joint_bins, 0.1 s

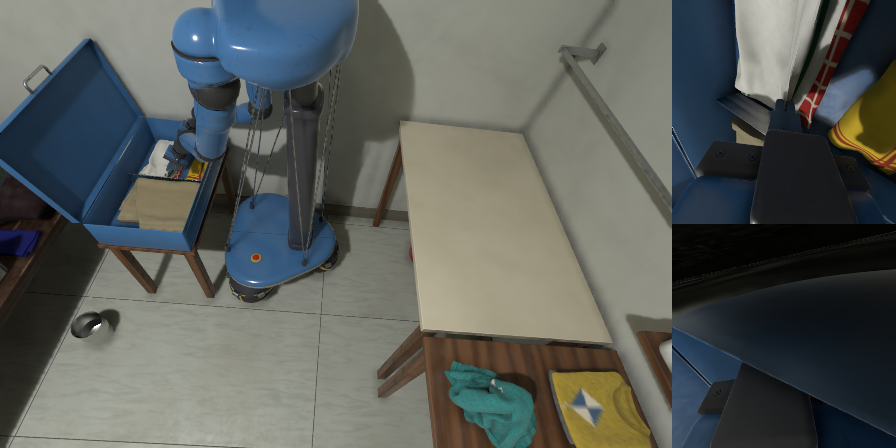R joints 17 -8 82 13 -42 68, 471 -297 58, 55 -1 -83, -83 2 -55, 2. L joints -51 21 44 -35 -48 -21, 483 -129 58, 56 -1 -83, -83 2 -56, 2. Torso joints 568. Base. Camera -172 941 1215, -7 -58 -81, -99 -2 10

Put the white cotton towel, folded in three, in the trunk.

128 127 127 129 130 127 0 127 128 125 126 130 131 0 128 128 128 128
